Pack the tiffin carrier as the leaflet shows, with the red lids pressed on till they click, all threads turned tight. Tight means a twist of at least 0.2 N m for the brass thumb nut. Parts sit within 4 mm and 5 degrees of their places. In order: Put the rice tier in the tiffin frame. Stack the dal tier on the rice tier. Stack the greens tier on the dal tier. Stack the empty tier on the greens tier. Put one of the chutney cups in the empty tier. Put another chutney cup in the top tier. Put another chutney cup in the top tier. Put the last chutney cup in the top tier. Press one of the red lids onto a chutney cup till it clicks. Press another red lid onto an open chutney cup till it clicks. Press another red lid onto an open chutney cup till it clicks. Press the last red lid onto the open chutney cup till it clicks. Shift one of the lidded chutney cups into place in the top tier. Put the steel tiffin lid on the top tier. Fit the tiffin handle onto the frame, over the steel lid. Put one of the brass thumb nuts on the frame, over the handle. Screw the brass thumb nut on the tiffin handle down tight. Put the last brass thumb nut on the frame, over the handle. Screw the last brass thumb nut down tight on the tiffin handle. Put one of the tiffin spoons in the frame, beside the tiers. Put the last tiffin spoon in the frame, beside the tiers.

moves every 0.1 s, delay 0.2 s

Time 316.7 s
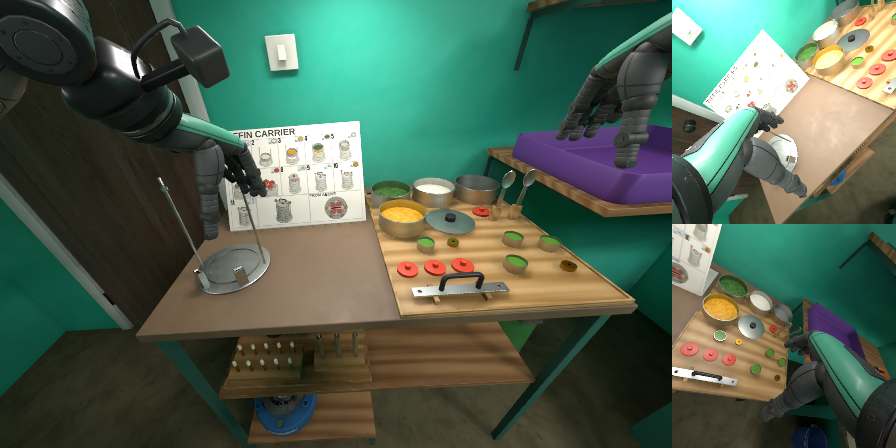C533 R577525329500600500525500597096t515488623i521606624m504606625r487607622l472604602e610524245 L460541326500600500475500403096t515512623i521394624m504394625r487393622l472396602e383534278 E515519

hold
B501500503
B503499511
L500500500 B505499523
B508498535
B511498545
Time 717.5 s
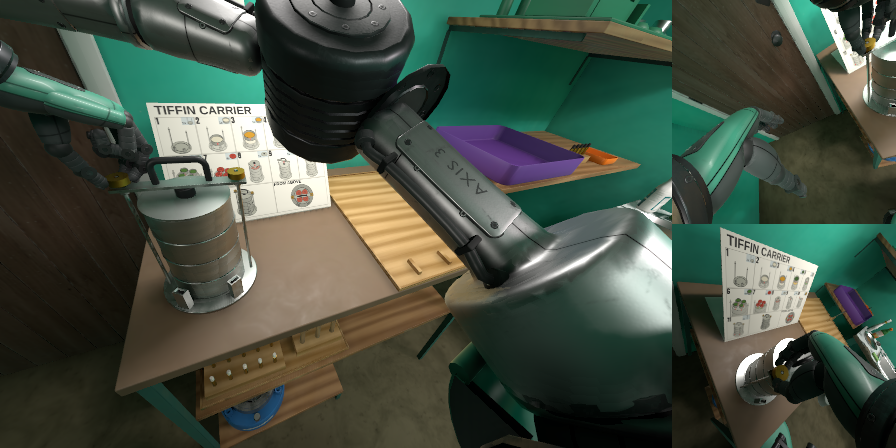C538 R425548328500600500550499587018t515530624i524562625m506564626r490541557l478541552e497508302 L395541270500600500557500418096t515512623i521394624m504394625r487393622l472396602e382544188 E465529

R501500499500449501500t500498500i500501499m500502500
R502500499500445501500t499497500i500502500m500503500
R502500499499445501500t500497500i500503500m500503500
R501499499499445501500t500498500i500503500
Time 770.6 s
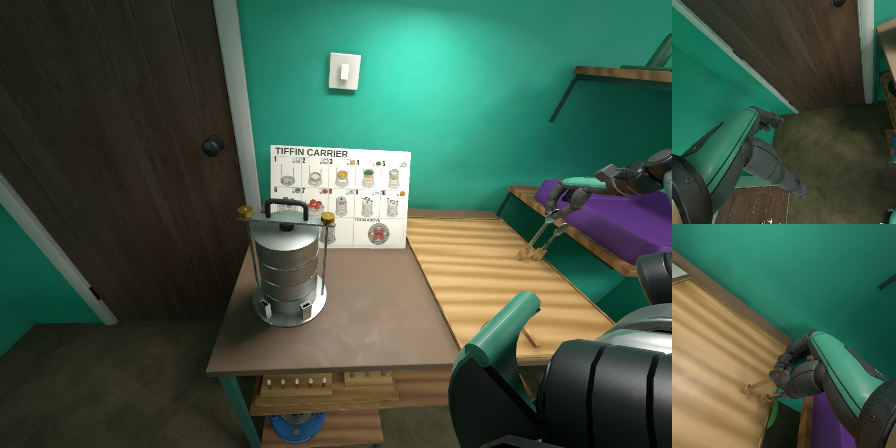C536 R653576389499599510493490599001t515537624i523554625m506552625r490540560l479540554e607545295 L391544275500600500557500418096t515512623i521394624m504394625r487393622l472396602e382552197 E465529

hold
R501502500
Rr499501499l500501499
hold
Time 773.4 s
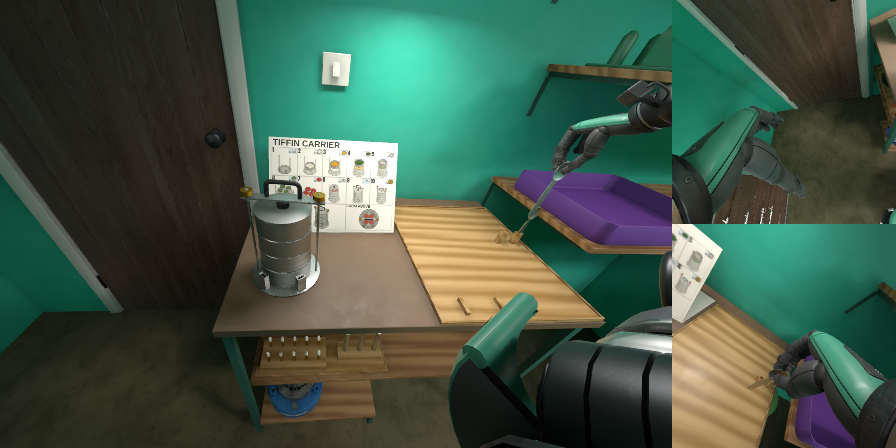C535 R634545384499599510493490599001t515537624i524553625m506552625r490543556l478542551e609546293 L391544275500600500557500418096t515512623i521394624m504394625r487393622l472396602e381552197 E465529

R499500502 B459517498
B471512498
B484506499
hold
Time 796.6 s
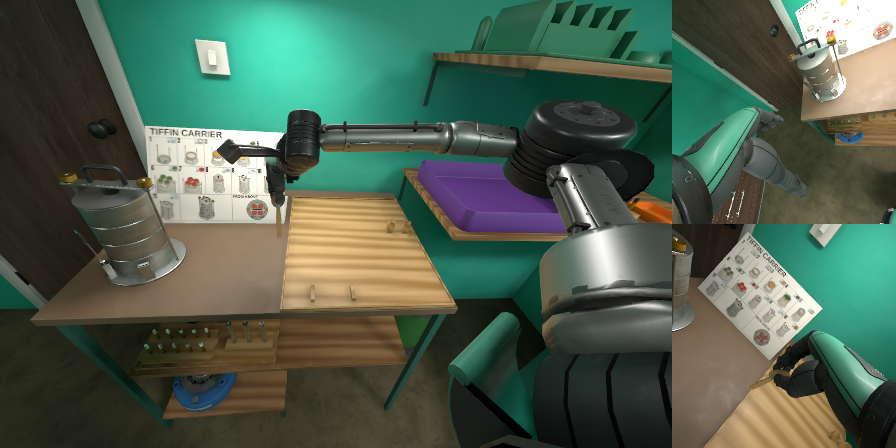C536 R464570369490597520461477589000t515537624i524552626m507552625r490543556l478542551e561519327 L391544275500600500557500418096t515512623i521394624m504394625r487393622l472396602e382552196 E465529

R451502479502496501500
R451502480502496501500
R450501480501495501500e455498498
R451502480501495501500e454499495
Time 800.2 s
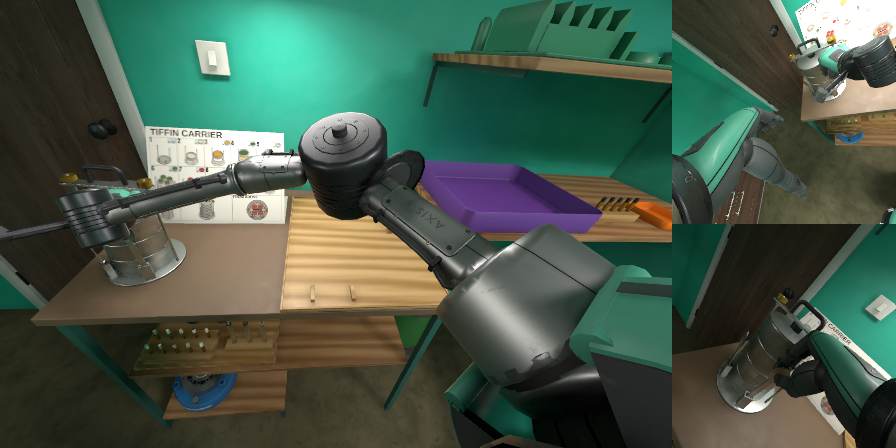C535 R394583349473589536448455573000t515537624i524552626m505552626r490543556l478542551e503529318 L391544275500600500557500418096t515512623i521394624m504394625r487393622l472396602e382553196 E465529

R500511500509500506500e499516501
R500510499507500505500t500505499i499495498e499516501
R500508499505500504500e500513501
R500506499r500499501
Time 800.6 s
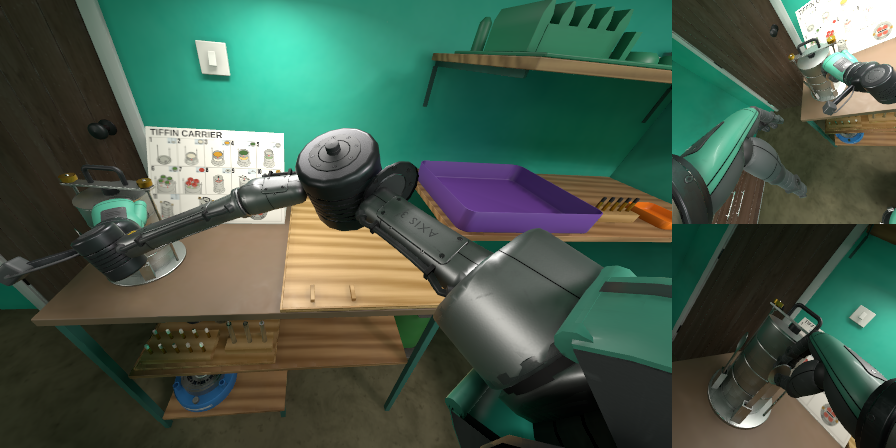C535 R393586351464579549454439565001t515538624i525554627m506554626r490543556l478542551e502534318 L391544275500600500557500418096t515512623i521394624m504394625r487393622l472396602e382553197 E465529

R501504499501500501500l501499501
hold
R501501498
hold
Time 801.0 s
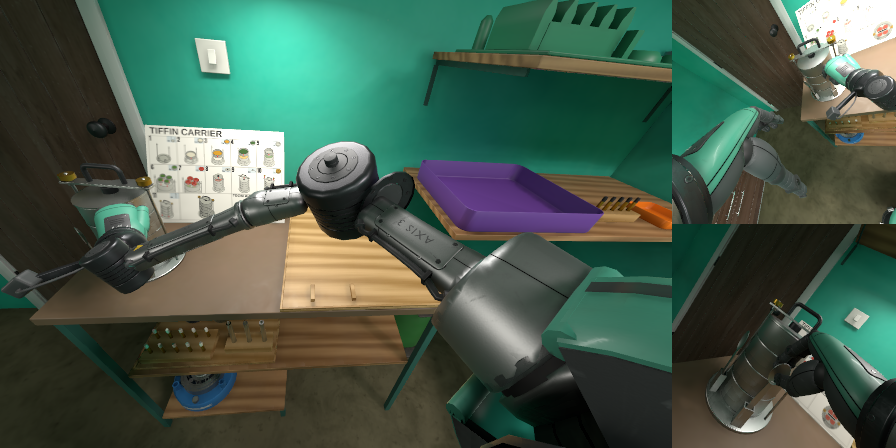C536 R393588351461576552456435562002t515538624i525556627m506555627r490542557l478541552e502537318 L391544275500600500557500418096t515512623i521394624m504394625r487393622l472396602e382552196 E465529

Rt500503499i498494498m499494497
R500501499t500501499i499498499m500498499
R500502500t500499500i500501500m500501500
R500501499t500498500i500501500
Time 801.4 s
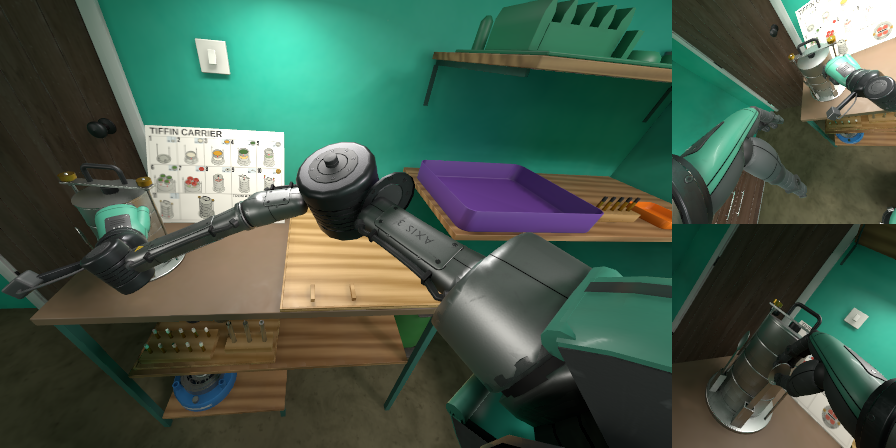C536 R393588351461576553456435562002t515539624i525556627m506555627r490542558l479541553e502537318 L391544275500600500557500418096t515512623i521394624m504394625r487393622l472396602e382552197 E465529

R500498499t500497501i500502500m500502500
R500493499t500497500i500502499m500502499
R501487499t500496500i500504499m500504499
R502483499t500498500
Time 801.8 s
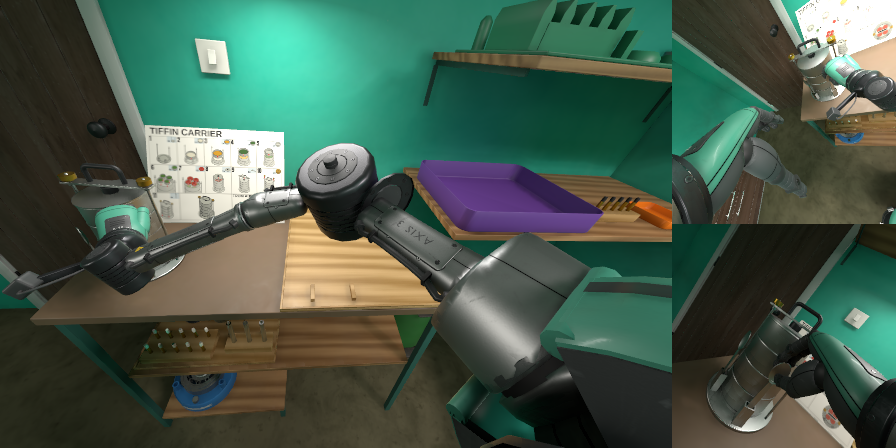C536 R393588350461576552456435562007t515536624i525558627m506558627r490542558l479541553e503537318 L391544275500600500557500418096t515512623i521394624m504394625r487393622l472396602e382552197 E465529

R503482497i499503500r500500502l500499502
R505481493i499500500m500500499e505486502
R507480491i499499500r500498506l500499505e506484502
R505487493i499498499m500499499r500499505
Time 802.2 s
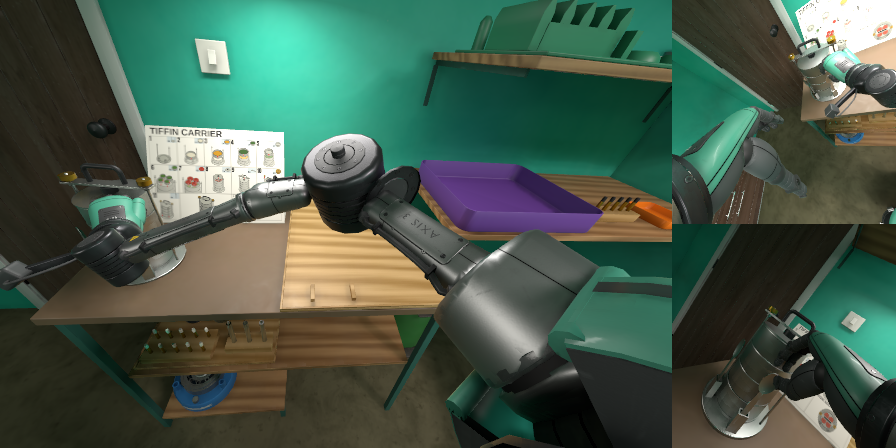C536 R394581349461576553456435562013t515534624i525562626m506561626r490542559l479540553e504532319 L391544275500600500557500418096t515512623i521394624m504394625r487393622l472396602e382552197 E465529

Rr500499505l500499504
Rl500500502
R500500501r500500502
R501498499t500497500i500503500m500503500l501500501
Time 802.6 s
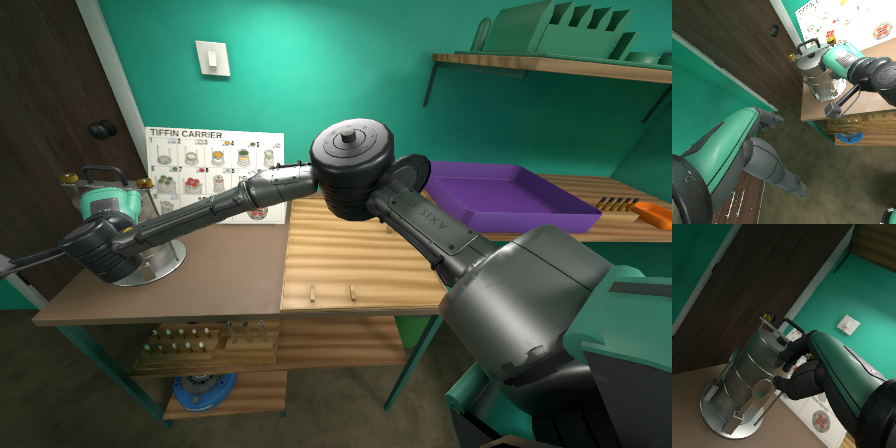C535 R395577347461576553456434562011t515534624i524560625m506560625r490541564l478539558e505530320 L391544276500600500557500418096t515512623i521394624m504394625r487393622l472396602e382553197 E465529

R506488492t500491500i500509500m500509500
R512477484t500486500i500514500m500514500
R514471479t500483500i500516500m500516500
R515470479e512479502
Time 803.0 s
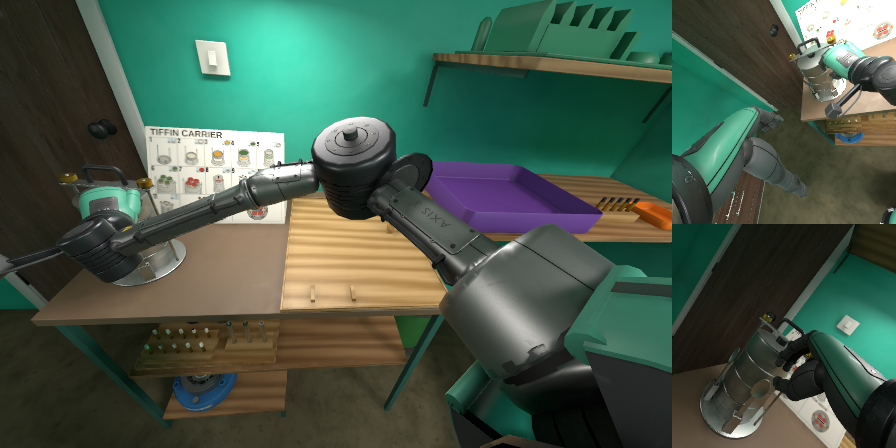C535 R397574345461576553456434562021t515529624i524565625m506566625r490541566l479539559e508527321 L391544275500600500557500418096t515512623i521394624m504394625r487393622l472396602e382552196 E465529

R513472480e509480500
R512475483e509483500
R509481487
R506487491
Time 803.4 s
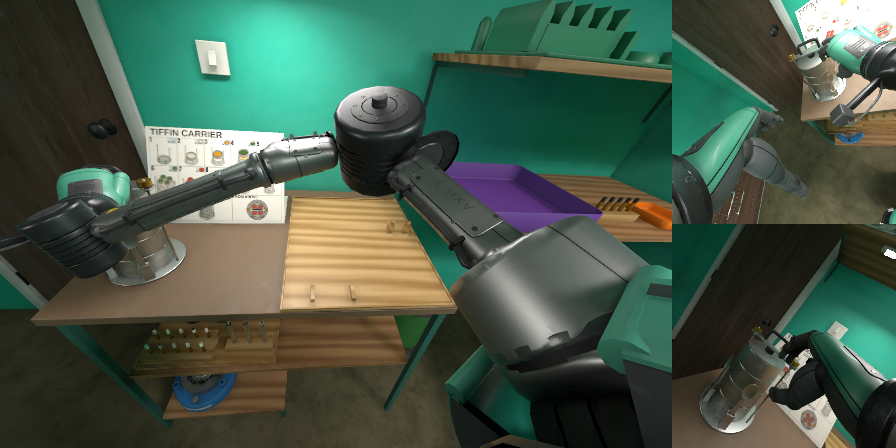C535 R402563337461575553457434562048t515515624i524578625m507579625r490541566l479539559e511521321 L391544275500600500557500418096t515512623i521394624m504394625r487393622l472396602e382553197 E465529

R503493495
hold
hold
hold
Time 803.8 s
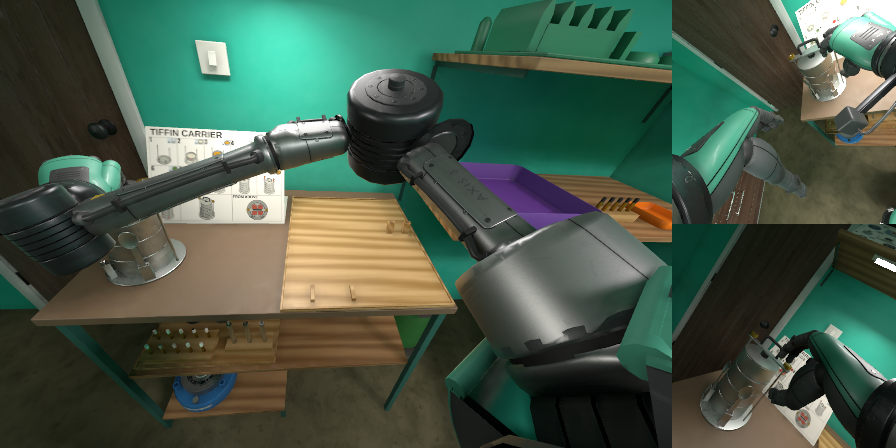C535 R405557333461576552456435562050t515514624i524579625m507579625r490541566l479539559e513518321 L391544275500600500557500418096t515512623i521394624m504394625r487393622l472396602e382553197 E465529

hold
hold
hold
hold
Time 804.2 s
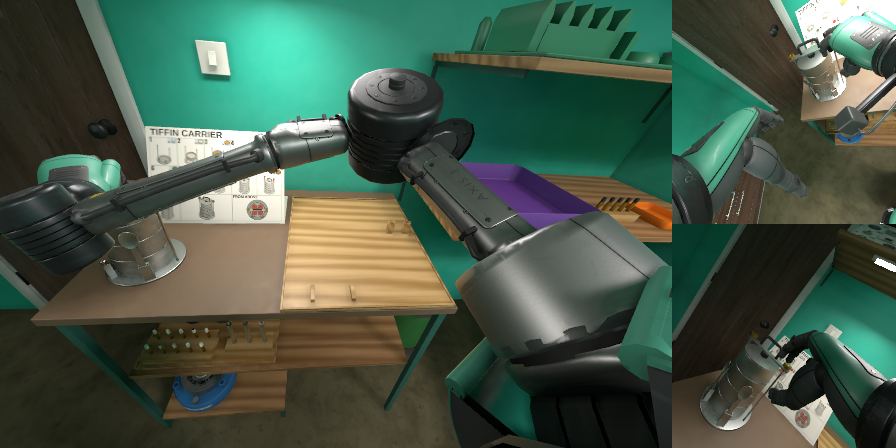C535 R405557333461576553456435562050t515514624i524579625m507579625r490541566l479539559e514518321 L391544275500600500557500418096t515512623i521394624m504394625r487393622l472396602e382553196 E465529

hold
hold
hold
hold
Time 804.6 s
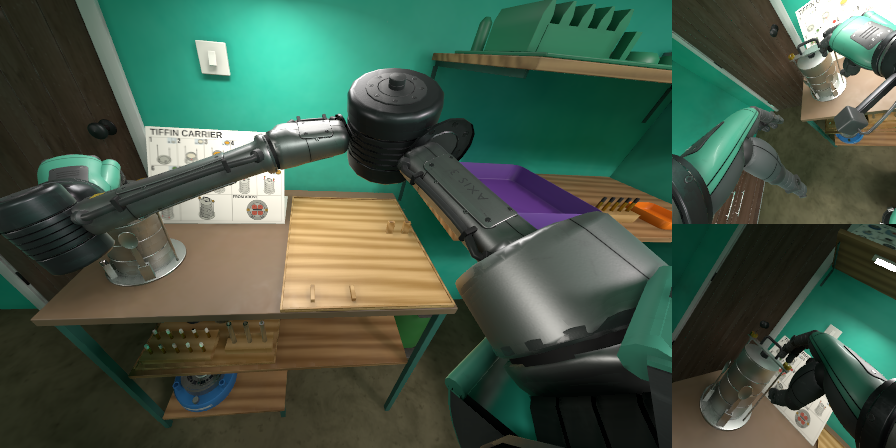C535 R405557333461576553457435562050t515514624i524579625m507579625r490541566l479539559e514518321 L391544275500600500557500418096t515512623i521394624m504394625r487393622l472396602e382552196 E465529

done
